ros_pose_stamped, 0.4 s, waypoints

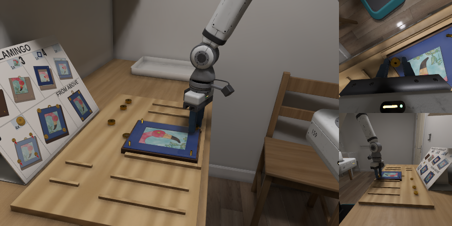R 496 -112 53, 0 1 -100, 45 89 0, 34. Camera 543 618 444, 5 -90 -44, -99 -9 8
pose: {position: {x: 0.4958, y: -0.1117, z: 0.0532}, orientation: {x: -0.232, y: -0.973, z: -0.003, w: 0.001}}
gripper: {position: 0.0338}

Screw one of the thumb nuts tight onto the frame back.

pose: {position: {x: 0.4958, y: -0.1117, z: 0.0537}, orientation: {x: -0.450, y: -0.893, z: -0.003, w: 0.000}}
gripper: {position: 0.0163}
